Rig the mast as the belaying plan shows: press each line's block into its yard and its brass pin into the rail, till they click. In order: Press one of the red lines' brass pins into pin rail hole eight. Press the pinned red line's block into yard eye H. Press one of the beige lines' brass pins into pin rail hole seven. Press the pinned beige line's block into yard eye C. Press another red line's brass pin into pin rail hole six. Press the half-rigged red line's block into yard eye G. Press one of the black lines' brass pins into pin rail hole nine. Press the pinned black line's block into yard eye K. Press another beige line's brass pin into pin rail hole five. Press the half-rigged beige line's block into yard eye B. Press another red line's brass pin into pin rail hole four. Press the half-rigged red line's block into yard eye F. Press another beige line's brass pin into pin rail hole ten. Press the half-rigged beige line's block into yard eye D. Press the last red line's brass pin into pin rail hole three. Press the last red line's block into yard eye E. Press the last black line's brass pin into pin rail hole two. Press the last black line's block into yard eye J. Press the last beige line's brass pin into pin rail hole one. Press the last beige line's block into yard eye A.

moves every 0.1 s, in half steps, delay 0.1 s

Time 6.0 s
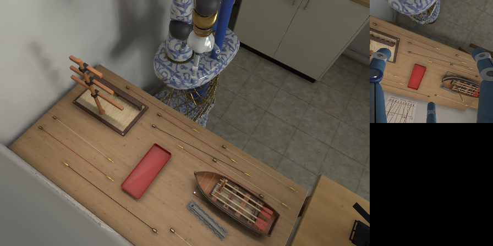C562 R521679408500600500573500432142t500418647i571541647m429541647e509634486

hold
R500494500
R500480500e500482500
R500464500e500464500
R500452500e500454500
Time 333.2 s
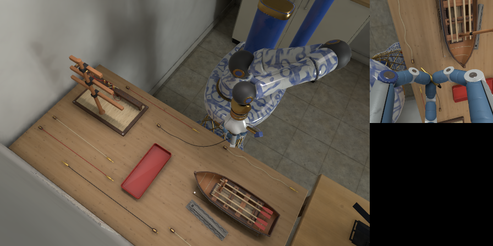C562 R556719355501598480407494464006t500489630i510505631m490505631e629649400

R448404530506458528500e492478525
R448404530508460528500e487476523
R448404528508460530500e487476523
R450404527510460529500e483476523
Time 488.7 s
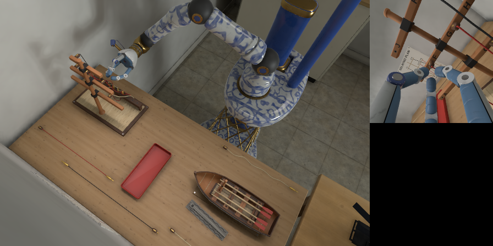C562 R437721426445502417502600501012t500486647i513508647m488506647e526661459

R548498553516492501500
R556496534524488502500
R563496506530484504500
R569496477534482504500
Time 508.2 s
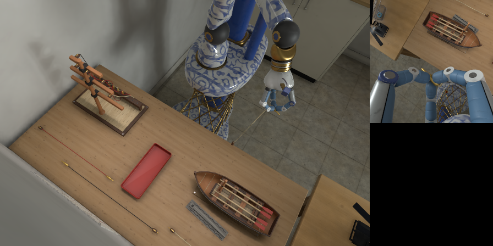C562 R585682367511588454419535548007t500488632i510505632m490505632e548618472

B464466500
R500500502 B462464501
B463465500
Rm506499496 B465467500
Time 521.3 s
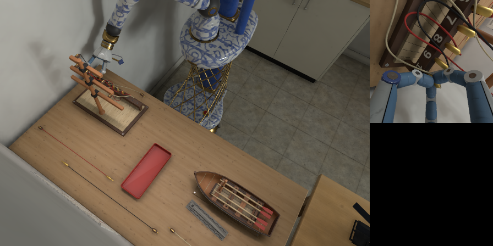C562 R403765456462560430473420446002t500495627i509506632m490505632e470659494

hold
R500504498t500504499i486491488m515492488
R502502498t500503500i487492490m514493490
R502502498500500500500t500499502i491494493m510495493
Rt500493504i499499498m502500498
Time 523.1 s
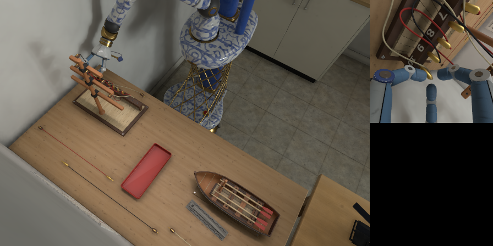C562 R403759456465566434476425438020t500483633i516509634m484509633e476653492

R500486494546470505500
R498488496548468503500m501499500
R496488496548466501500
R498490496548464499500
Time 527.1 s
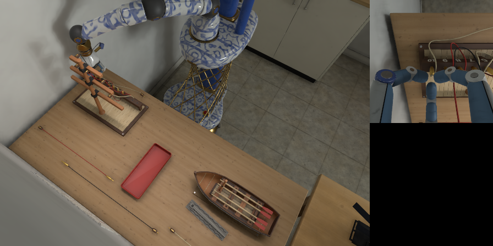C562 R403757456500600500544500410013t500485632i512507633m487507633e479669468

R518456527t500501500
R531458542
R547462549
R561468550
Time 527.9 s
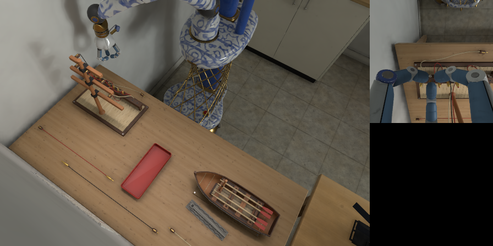C562 R427743470500600500544500410012t500486632i512507632m488507632e499643472

R598486498
R584488496
R562492498
R540494497
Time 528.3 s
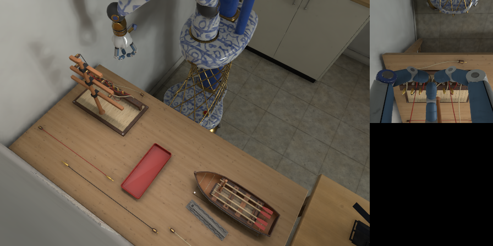C562 R444741470500600500544500410012t500486632i512507632m488507632e512634476

R520496499
hold
hold
hold
Rt500497503i502501503m498501503
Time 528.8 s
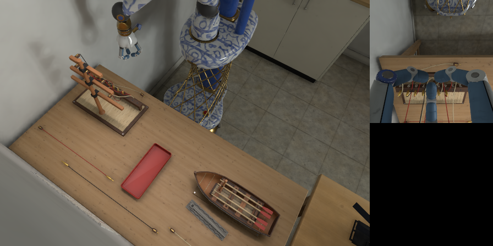C562 R447740470500600500544500410012t500486632i512507632m488507632e514633477

Rt500483512i514508512m485508512
Rt500459517i536521517m464521517
Rt500447511i546527511m454527511
Rt500454502i541524502m460524502
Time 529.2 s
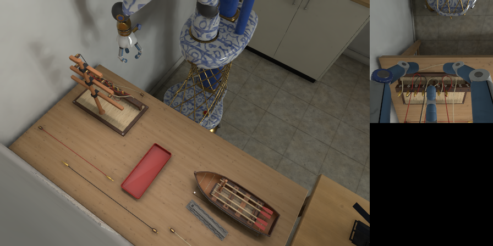C562 R447740470501600500544500410088t500447650i544525650m456525650e514633477

Rt500471497i527516497m473516497
Rt500487497
Ri505503498
Rm499500499
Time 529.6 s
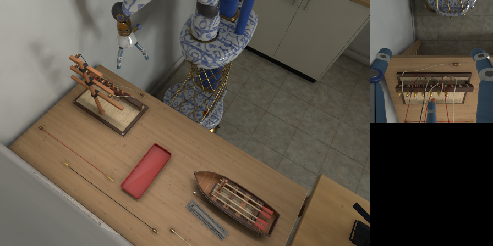C562 R447740470501600500544500410142t500419647i571541647m429541647e514633477

R500502498500504500500t500508500i495497500m505497500
R500502498500508498500t500513500i491495500m510494500
R502504496498518498500t500512500i490494500m509495500
R502508494496528496500t500508499i491495499m509495499e497508488
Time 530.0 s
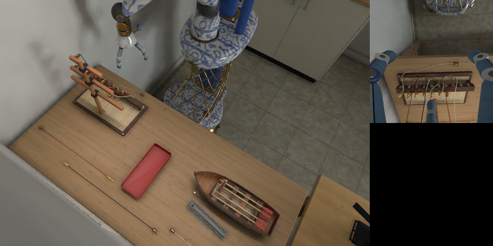C562 R447741469501600500538499408126t500431647i562536647m438536647e514633476

R503512492494538494500t500505499i491495499m508495499e493512484
R505514490493546492500t500504500i491494500m509495500e491512485
R505514488493550490500t500505500i490494500m510494500e489512487
R505514488493550490500t500506500i489494500m510494500e489514487
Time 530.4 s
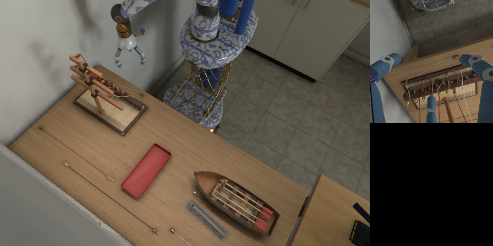C562 R448744467505600494507494400104t500437647i550529647m449530647e512636473

R503514488493550490500t500508500i490494500m510494500
R503516490495552488500t500508500i490494500m510494500
R505516490495552486500t500508500i490494500m510494500
R505516490495550486500t500508500i490494500m510494500
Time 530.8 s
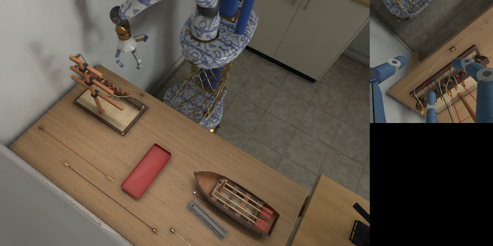C562 R449747464510599488469491405079t500447646i538522647m461522647e510639470

R505514488495550486500t500508500i490494500m511494500
R505514488497550486500t500511500i489494500m511494500e491518485
R503514490499550484500t500512500i489494500m511494500e491520483
R505514488499550484500t500512500i489494500m511494500e487518487
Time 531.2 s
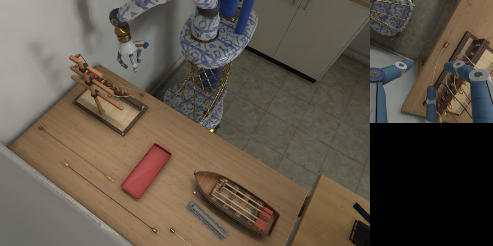C562 R450750461514597481436495423051t500460647i526515647m474515647e507642467

R503514490499548482500t500512500i495497500m505497500e485516489
R505516490499548482500t500512500i496498500m505497500e485518489
R505516490499548482500t500512500i498499500e487518491
R505516490501548480500t500507498i488493495m513492495
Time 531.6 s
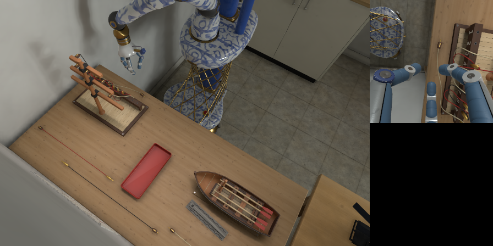C562 R451754459519595475413504451030t500475647i519511647m481511647e505646465

R505514490501548480500t500501500i499499500m501499500
R503514488501548480500t500501501
R505516488503548478500t500501501m495503502
R505514488502546476500
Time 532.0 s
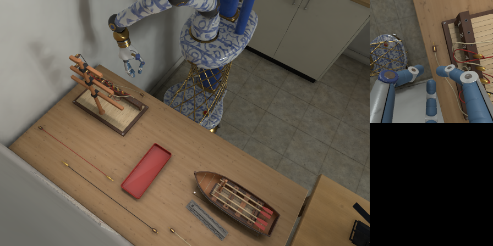C562 R452757456523592469403519484025t500478647i517510646m483510647e502650463

R505514488502548476500e485522489
R503514490502548476500
R505516490504546476500
R505516490504544474500
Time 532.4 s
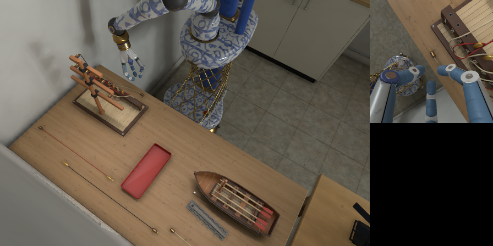C562 R453760454527589462408536518026t500478647i518510647m482510647e499654462

R505516488506544474500
R505516488506544472500
R505514490504542474500e487522493
R503512492504536476500
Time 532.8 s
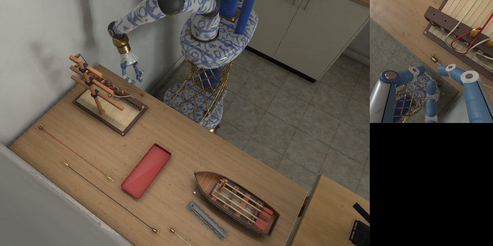C562 R455763451531584457427551546026t500478647i518510647m482510647e495658461

R503510492505528482500
R502506494503520488500
R502502498502512494500
hold
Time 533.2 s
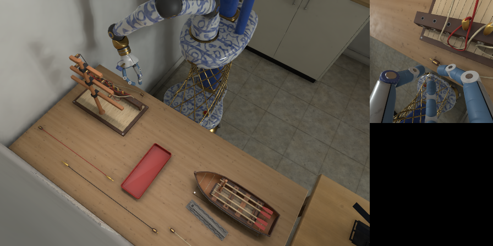C562 R455764450533582454441556558026t500478647i518510647m482510647e494660460

R500500500
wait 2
R502510496502496498500
R501524490504492496500
R503540484506486494500
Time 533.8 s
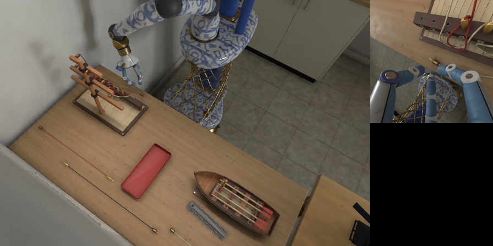C562 R455766449534582455441556558026t500478647i518510647m482510647e493662459

R507550480506484494500
R511552477506486494500
R515544479504490496500
R513532485
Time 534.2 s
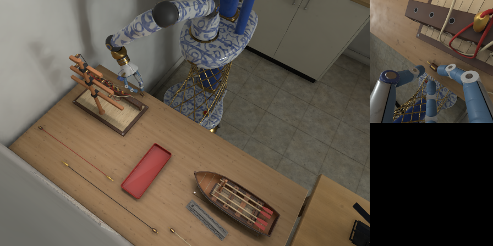C562 R457776445543582462438557554026t500478647i518510647m482510647e491671456

R511524491e503520488
R506516496500500500500
R502510498
hold
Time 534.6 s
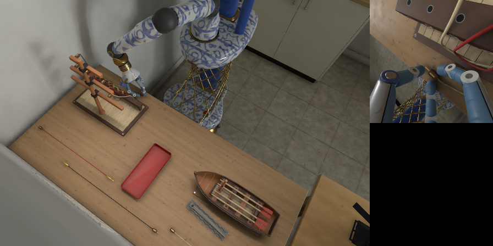C562 R459780443543582463437557553024t500478647i517508646m483508646e491674454

R502506500i501503501m499503501
Ri501504501m499505501
Ri502505502
Rt500503500i499503501m501503501
R502508500t500505500i497501501m503501501
R502512500t500505500
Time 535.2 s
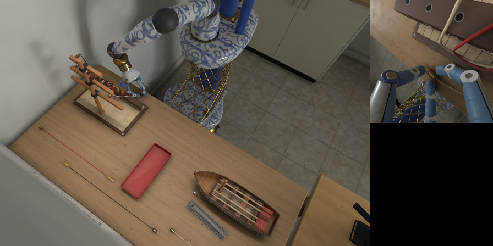C562 R459781443543582463437557553020t500481647i516507645m484507645e491674454

Rt500505500i497501501m503501501
Rt500505500i497502502m503502502
Rt500505500i497502502
Rt500503498i498503500m501503500
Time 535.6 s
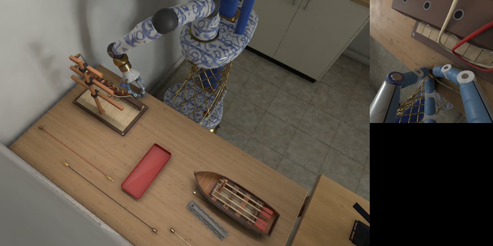C562 R459781443543582463437557553011t500486647i513503646m487504645e491674454

Rt500507496i491499496m508499496
R502508498t500512493i485495491m515495491
Rt500512493i483494490m517494490
R500504500t500511494
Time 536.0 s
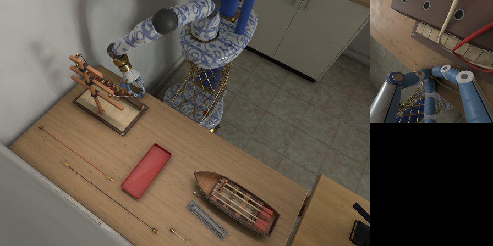C562 R459781443544582463437557553007t500490644i512503644m488503644e491675454

R500502500t500509496
R500496500i484495491
R500488500i483495491
R500480500
R500470500
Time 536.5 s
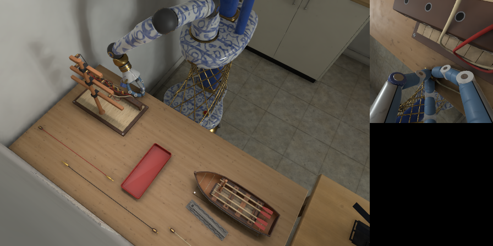C562 R459780443544582463437557553006t500491644i512503644m488503644e491673455

R500462500
R500464500t500507496m517495491
R500476502
R500486500
